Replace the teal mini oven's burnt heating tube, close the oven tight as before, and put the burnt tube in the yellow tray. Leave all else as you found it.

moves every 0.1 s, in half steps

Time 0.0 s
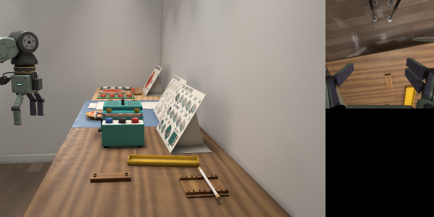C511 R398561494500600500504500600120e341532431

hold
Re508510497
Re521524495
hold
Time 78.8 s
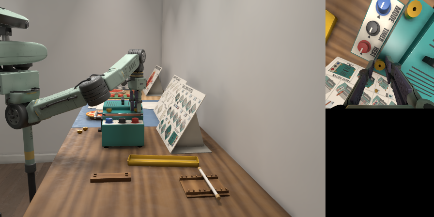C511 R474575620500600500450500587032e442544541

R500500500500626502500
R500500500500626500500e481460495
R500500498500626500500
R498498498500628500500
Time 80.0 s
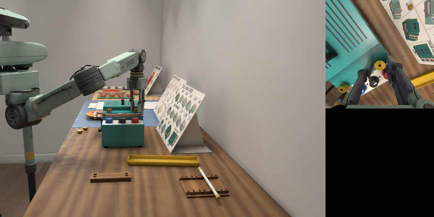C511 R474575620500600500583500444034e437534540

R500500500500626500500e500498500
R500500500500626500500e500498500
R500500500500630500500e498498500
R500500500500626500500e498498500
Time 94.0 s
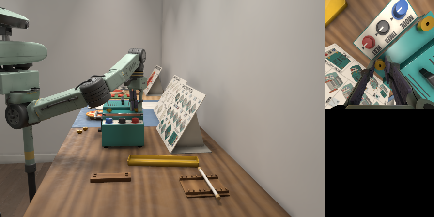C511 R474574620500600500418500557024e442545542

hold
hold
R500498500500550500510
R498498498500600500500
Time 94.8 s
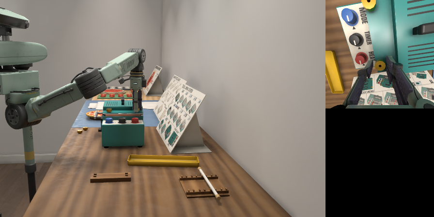C511 R474574620500600500514500599034e438537540

R500498500500628502500e490480500
R500500500502626500500e494488499
R500500500502626500500e500500498
R500500500500628500500e498496498
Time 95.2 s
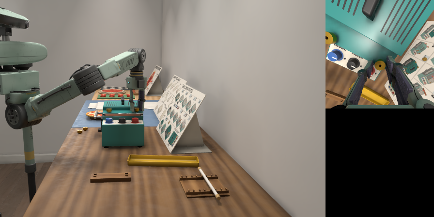C511 R474574620500600500586500551034e437533540

R500500500500628500500e502502500
R500500500500628500500e498496500
R500500500500626500500e502506500
R500500500500628500500
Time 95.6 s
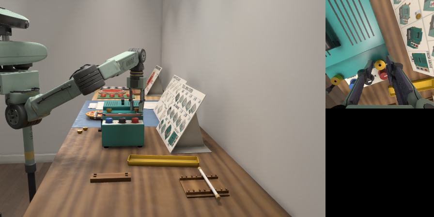C511 R474574620500600500594500465034e437533540

R500500502500626500500e502504500
R500500500500628500500
R500500500500628500500e502506498
R500500500500628500500e500502498
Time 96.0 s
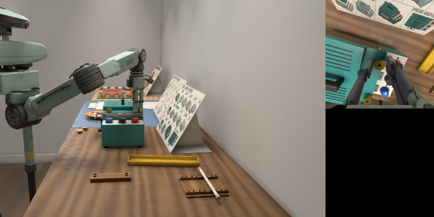C511 R474574620500600500530500405034e436532541

R500500502500630500500e504510501
R502500500500626500500e500498500
R500500500500626500500e500500500
R500500500500628500494e498496498
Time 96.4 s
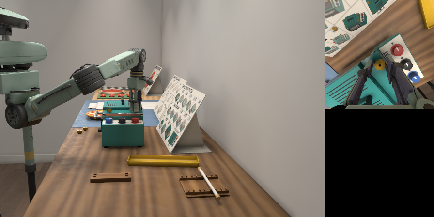C511 R474574620500600500444500417034e436533541

R500500500500626500500e500502500
R502500500500610500488
R500500500500526500500
R500500498500436500500
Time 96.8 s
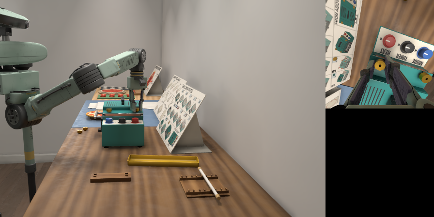C511 R474574620500600500414500449025e436532541

R498498500500384500500e520540501
R498498500500374500495
R498498500500370500500
R498498500500372500500
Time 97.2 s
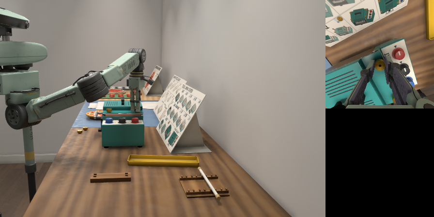C511 R474574621500600500484500401024e440540541

R500498500500372500500e509516503
R500498498500374500500e504506501
R500498498500374500500e500500500
R500498498500372500500e498496500
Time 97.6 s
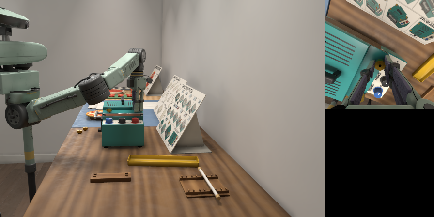C511 R474574621500600500568500426024e441542541

R500498498500374500500
R500498500500374500500e498496498
R500498500500374500500
R500498500500372500500e496492499
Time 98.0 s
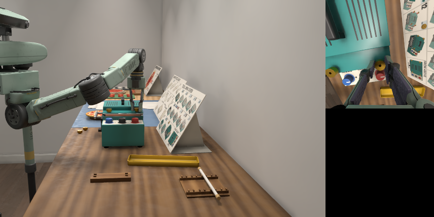C511 R474574620500600500600500506024e441542541

R500498500500374500500
R500498500500372500500e498494498
R500498500500374500500e497496496
R500498500500374500500e500500500
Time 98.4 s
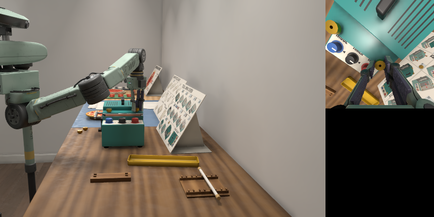C511 R474574620500600500557500582024e441542541

R500498500500372500500e498496500
R500498500500374500500
R500498500500370500500e498496500
R500498500500374500500
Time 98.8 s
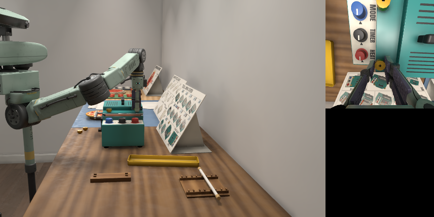C511 R474574620500600500471500596024e441543541

R500494500500374500500e507512505
R500494500500382500500
R500496500500424500500
R500498500500470500500
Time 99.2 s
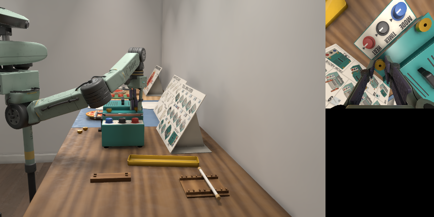C511 R474573620500600500418500557024e443546542

hold
hold
R498484500
R500470500500504500500
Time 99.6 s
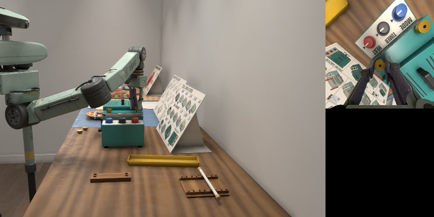C511 R474571620500600500418500557024e443545542

R507464493500522500500
R518472483498548500500
R531486469498578500500
R540500459500598500500
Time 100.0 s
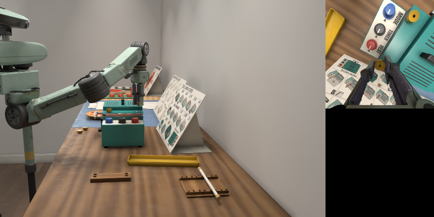C511 R478566616500600499446500584024e441540543

R543510455500610498500
R544516456500612498500
R540518461500612498500
R538522461500612500500
